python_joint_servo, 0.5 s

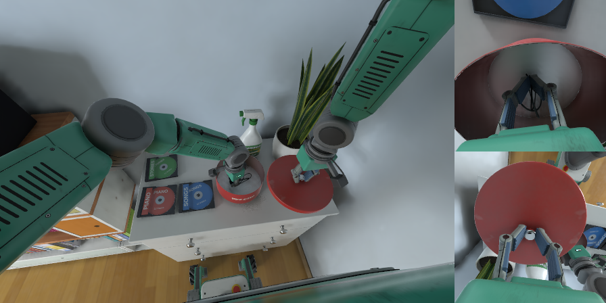R joints 134 -1 2 133 -45 -2 48, 348 -278 215, 0 0 -100, 1 100 0, 18. L joints 81 -19 43 57 -71 -49 3, 459 -89 28, 0 0 -100, 94 35 0, 2. Torso joints 487. Base. Head -9 52. Camera 119 -14 684, 61 -9 -79, -15 -99 0
right.servo_j([2.340, -0.013, 0.037, 2.315, -0.793, -0.032, 0.839])
right.gripper.move(0.018)
left.servo_j([1.412, -0.331, 0.744, 1.000, -1.234, -0.848, 0.051])
left.gripper.move(0.002)
torso.move(0.487)
base.move(0.000, 0.000, 0.000)
head.move(-0.150, 0.902)

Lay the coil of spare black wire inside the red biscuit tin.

right.servo_j([2.341, -0.013, 0.038, 2.315, -0.793, -0.032, 0.839])
right.gripper.move(0.001)
left.servo_j([1.413, -0.332, 0.742, 1.001, -1.236, -0.845, 0.054])
left.gripper.move(0.031)
